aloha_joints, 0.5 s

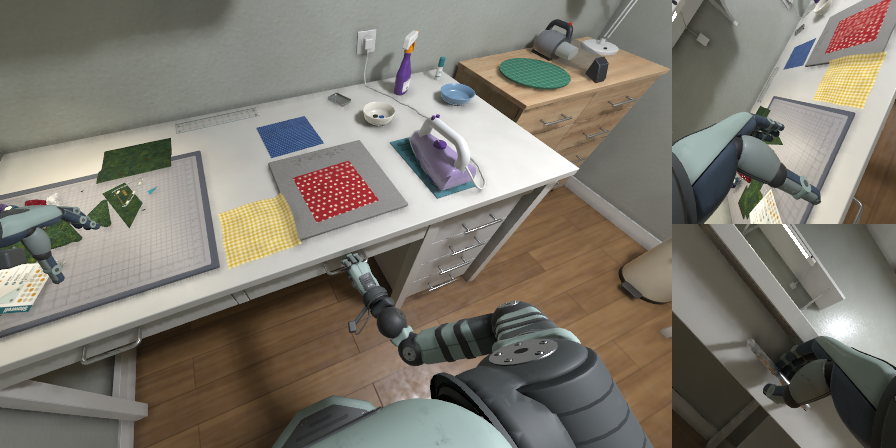R joints 20 44 91 92 -69 15 -136, 474 -205 33, 74 5 -67, 66 7 74, 23, tips 13 21 105, 17 57 105, 4 57 105, -10 57 102. L joints 153 53 36 111 46 -13 -53, 505 269 364, -1 -1 -100, -94 35 0, 81, tips 13 10 103, 18 -89 104, 3 -89 105, -11 -90 102. Torso joints 736. Base. Head -22 52. Camera 123 -28 743, 57 -23 -79, -37 -93 0
[2.674, 0.929, 0.628, 1.938, 0.804, -0.221, -0.930, 1.00, 0.013, 0.010, 0.103, 0.018, -0.089, 0.104, 0.003, -0.089, 0.105, -0.011, -0.090, 0.102, 0.343, 0.772, 1.588, 1.614, -1.201, 0.257, -2.371, 0.29, 0.013, 0.021, 0.105, 0.017, 0.057, 0.105, 0.004, 0.057, 0.105, -0.010, 0.057, 0.102, 0.736, 0.000, 0.000, 0.000, -0.382, 0.907]

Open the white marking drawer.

[2.674, 0.929, 0.628, 1.938, 0.804, -0.220, -0.930, 1.00, 0.013, 0.010, 0.103, 0.018, -0.089, 0.104, 0.003, -0.089, 0.105, -0.011, -0.090, 0.102, 0.342, 0.772, 1.588, 1.614, -1.201, 0.257, -2.371, 0.07, 0.013, 0.030, 0.105, 0.017, 0.047, 0.106, 0.004, 0.048, 0.105, -0.010, 0.047, 0.102, 0.736, 0.000, 0.000, 0.000, -0.383, 0.907]
